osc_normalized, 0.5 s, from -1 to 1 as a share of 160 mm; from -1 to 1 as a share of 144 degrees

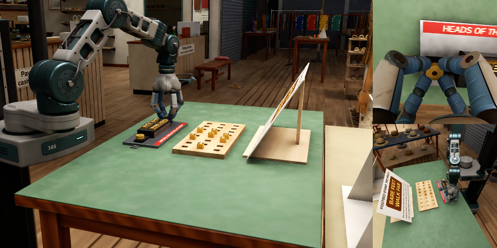R 287 432 41, 0 0 -100, -49 -87 0, 22, tips 0 -21 157, 20 0 157, 0 20 157, -21 0 157. Base. Camera 1077 -753 400, -49 83 -27, 86 51 0

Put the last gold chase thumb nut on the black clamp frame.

[-0.001, 0.000, -0.019, 0.000, 0.000, 0.000, 0.91, 0.000, 0.000, 0.000, 0.000, 0.000, 0.000, 0.000, 0.000, 0.000, 0.000, 0.000, 0.000, 0.000, 0.000, 0.000]
